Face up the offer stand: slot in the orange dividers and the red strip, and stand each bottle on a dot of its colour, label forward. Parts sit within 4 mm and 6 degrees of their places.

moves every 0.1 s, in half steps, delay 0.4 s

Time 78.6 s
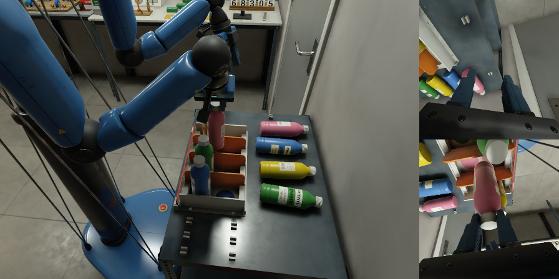C545 R502611395502587548400500503028e432596349 L520619465530593478557501582046e434597454

R492522501500488500500
R494518499500494500500
R496516498
R498516500500498500518
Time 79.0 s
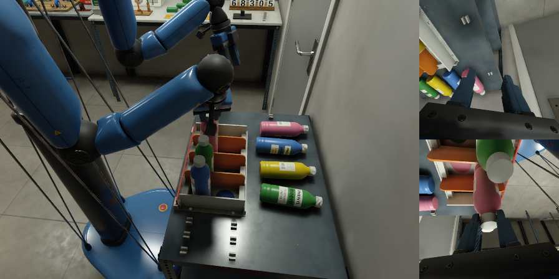C545 R497620395491587548402500481028e430597349 L520619465530593478557501582046e434597454

R500510500
hold
hold
hold
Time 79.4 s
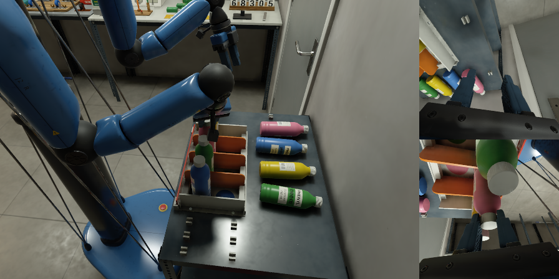C545 R496625395489587547403500476028e429597349 L520619465530593478557501582046e434597454

hold
hold
hold
hold
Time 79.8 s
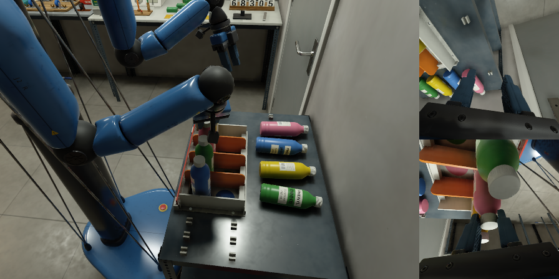C545 R496625395488587547403500476045e429597349 L520619465530593478557501582046e434597454

hold
R501478492500512500500 L522510481500492500500
R504460479498526500500 L544520461500484500500
R507464455498532500500 L558526447502480500500
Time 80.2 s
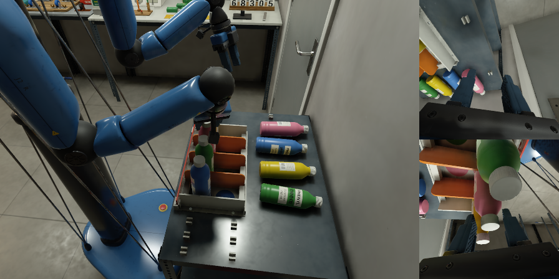C545 R496625395488587547403500476046e429597349 L520619465530593478557501582046e434597454

R508478435498536500500 L565530440502478500500
R507490419498538500500 L569530437500478500500
R507496409498538500500 L569530437500476502500
R507500407498538500500 L567530438500476502500
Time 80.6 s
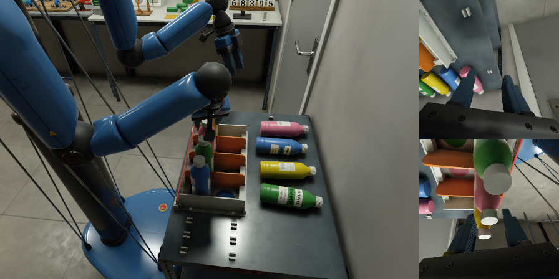C545 R497620392495588548401500488046e426597348 L526622459531593481551501586046e436597454

R507502407498538500500 L567532438500476500500
R509502404498536500500 L569532437500478500500
R509502404496536502500 L569530439500478500500
R509502404496538502500 L567530440500476500500
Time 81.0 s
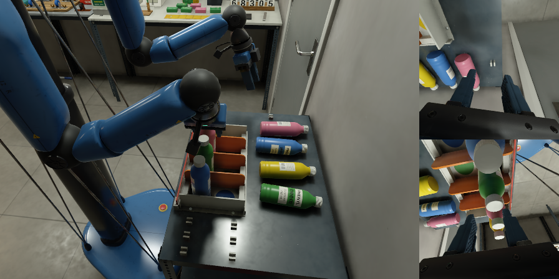C545 R499618374508588546401500517046e419597347 L541629446533594488535500594046e447596453

R509500404496538500500 L566530442500478500500
R507500403498538500500 L553522453500482500500
R507500403498538502500 L536514467498488500500
R507502405496538502500 L518508484498494500500
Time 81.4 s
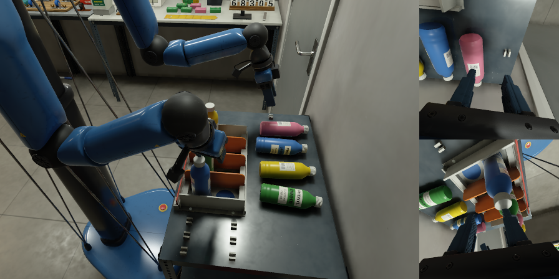C545 R500618356518589542409500541046e418597347 L555635434534594493520500598046e457594450

R505502409496536500500
R503500425498530500500
R504500445498522500500
R503500471
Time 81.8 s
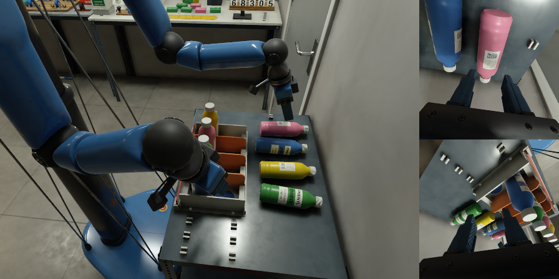C545 R502618332530589533426499568046e420597347 L567641423534594497507500600046e470589444

hold
hold
R500500500
L504502500
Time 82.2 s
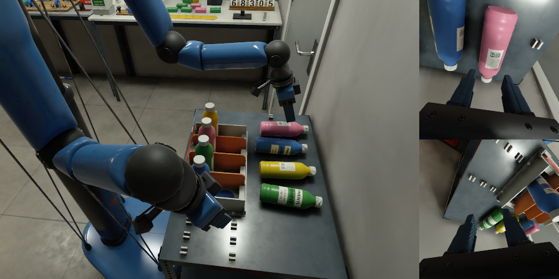C545 R503618317536590526442500581046e422597345 L567641423534594497506500600046e470589444

L524516499
L548532496
L564542496
L566546496
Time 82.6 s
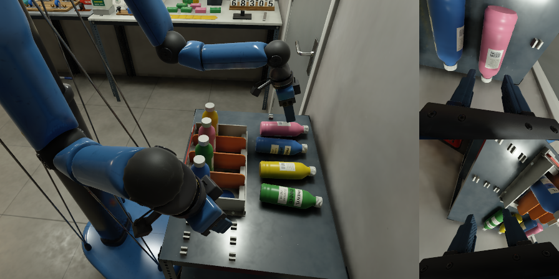C545 R503618317536590525441500581046e423597345 L567641423534594497506501600046e470589444

L552544498
L534538498500500500497
R498498500 L518534498
L510530499
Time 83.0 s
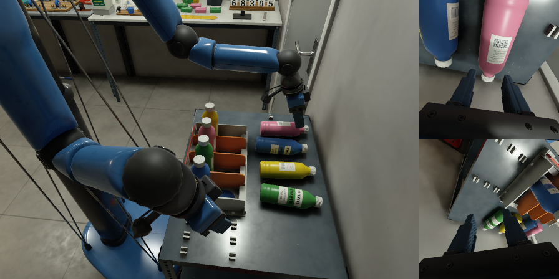C545 R503618317536590525441500581046e423597345 L579650422534594497506500600046e483581442

L504520500500500498497
hold
L500500500500500500497
hold
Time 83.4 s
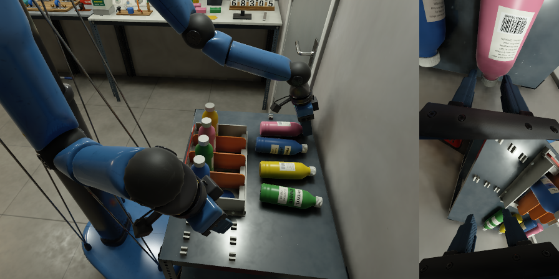C545 R503618317535590525441500581046e423597345 L585658422533594498506500600043e491575440

L500500500500500500497
hold
L500498500500500500497
hold
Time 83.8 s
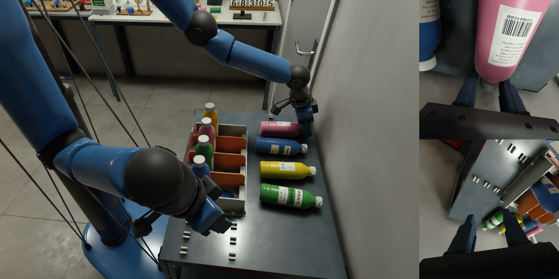C545 R503618317535590525441500581046e423597345 L585659422534594497506500600037e493573440

L500500500500500500497
hold
L498500500500500500497
hold
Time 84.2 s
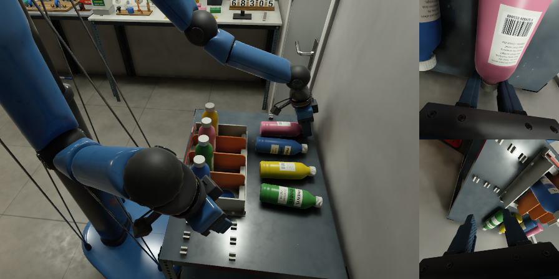C545 R503618317535590525441500581046e423597345 L585659422534594497506500600031e493573440

hold
hold
hold
L492470501501500506500
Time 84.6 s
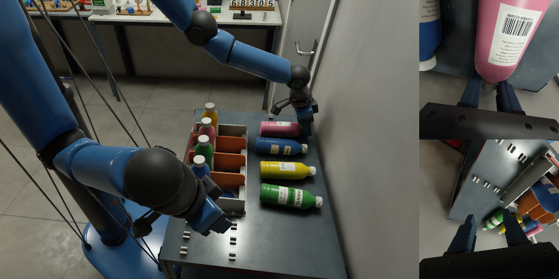C545 R503618317535590525441500581046e423597345 L585659422534594498506500600029e493573440

L484440502501500512500
L478424501500500518500
L468420502501500522500
L456422503501500526500
L448428504502500530500
L440436503502500534500
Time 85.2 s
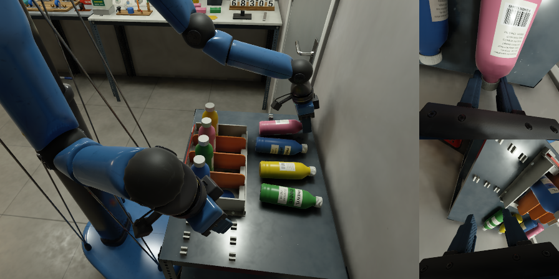C545 R503618317535590525441500581046e423597345 L583651422528596498506500600028e490576441

L436446504504500534500
L444458505503500528500
L458470503501500522500
L476486501
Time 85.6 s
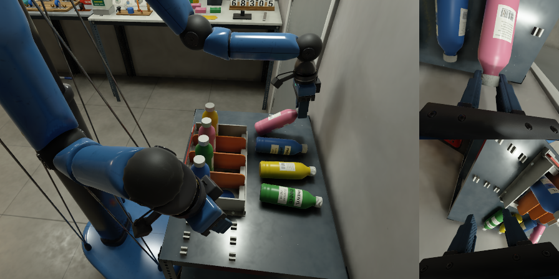C545 R503618317535590525441500581046e423597345 L573635422508600499506501600028e490576441

hold
L498496500500500502500
hold
hold
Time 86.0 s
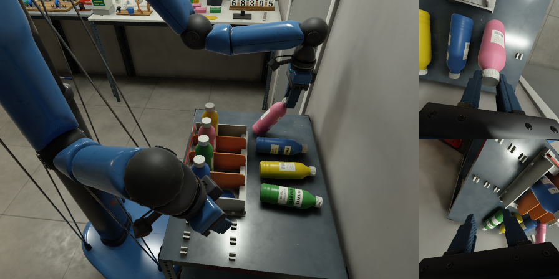C545 R503618317535590525441500581046e423597345 L562628423490599500506500600028e490576441

L500498500500500500490
L498498500500500500490
L498498500500500500490
hold
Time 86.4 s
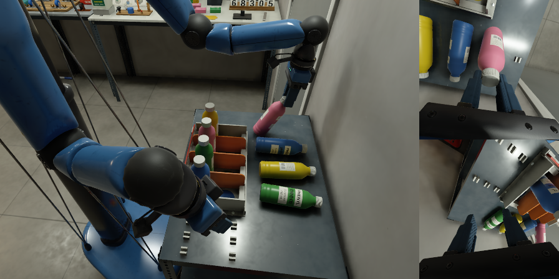C545 R503618317535590525441500581046e423597345 L562628423489599500506500600028e490576441

L492488501499508494500
L484476500499518488500
L480468500498524484500
R498498500500502500500 L476462499496526482500
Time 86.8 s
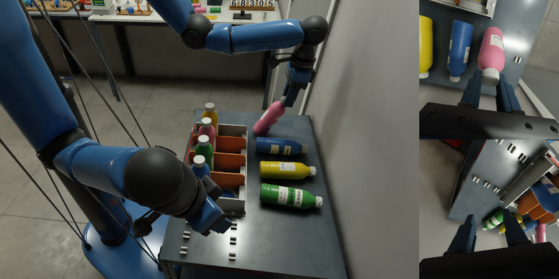C545 R503618317535590525441500581046e423597345 L562628423489599500506500600028e490576441

L474460499496528480500
L474462499494528481500
L473462497494528481500
L473462497492528481500
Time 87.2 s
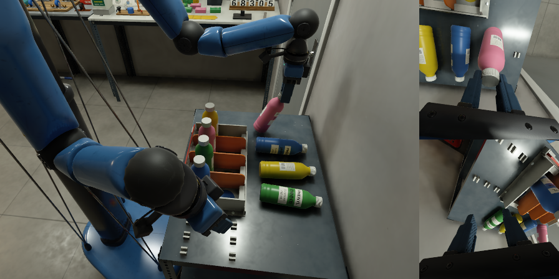C545 R503618317535590525442500581046e423597345 L558622423501600499523501597028e481582442

L469464492492528483500
L464466488490528485500
L459466481490530485500
L452468471490530487500
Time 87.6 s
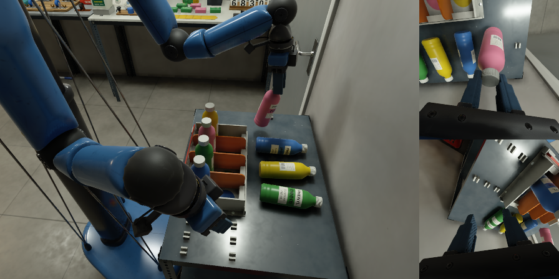C545 R503618317536590525442500582046e423597345 L552613422516598492543500590028e471588444

L440474455493530491500
L432482440495528495500
L427490430496524496500
L427496426498522500500
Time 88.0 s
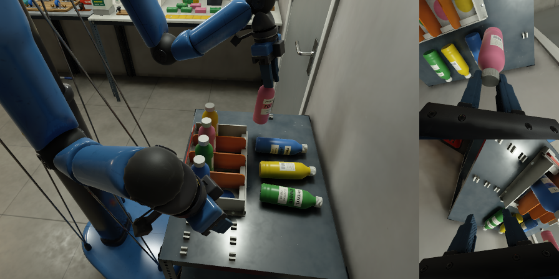C545 R503618317536590525442500582046e423597345 L543606418525595480562500578028e462592446

L429498426500520500500
L431496430500518500500
L445498444500516500500
L461498460498512502500
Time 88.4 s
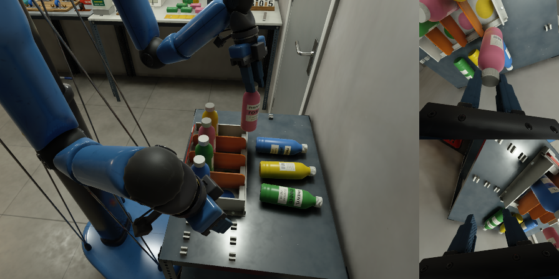C545 R503618317536590525442500582046e423597345 L528604404523594473576500565028e454594445

L482498480
L495498495500502500500
hold
hold
